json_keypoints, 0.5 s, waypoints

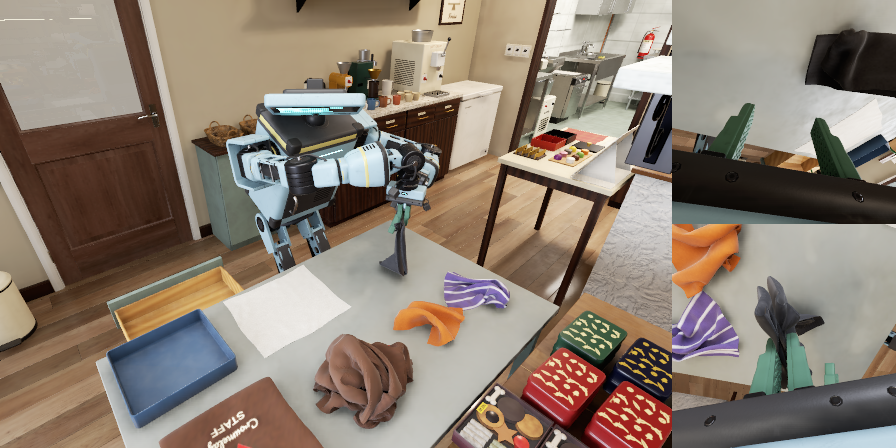R 570 -25 1060, 0 1 -100, -89 -45 0, 8. L 420 109 905, -2 -53 -85, 57 -70 43, 60. Base. Camera 1190 -839 1649, -65 56 -51, 65 76 0
{"right": {"points": [570.8, -25.8, 1180.4, 582.7, -18.8, 1060.4, 557.8, -31.3, 1060.4]}, "left": {"points": [422.2, 172.8, 1007.1, 442.5, 80.8, 922.6, 396.9, 137.2, 888.4]}, "base": [0.0, 0.0, 0.000]}

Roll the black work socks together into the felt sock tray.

{"right": {"points": [570.9, -25.8, 1180.3, 581.8, -19.3, 1060.3, 558.7, -30.8, 1060.4]}, "left": {"points": [442.7, 142.9, 1018.7, 488.9, 33.1, 976.2, 418.9, 47.1, 939.6]}, "base": [-0.1, -0.1, 0.000]}
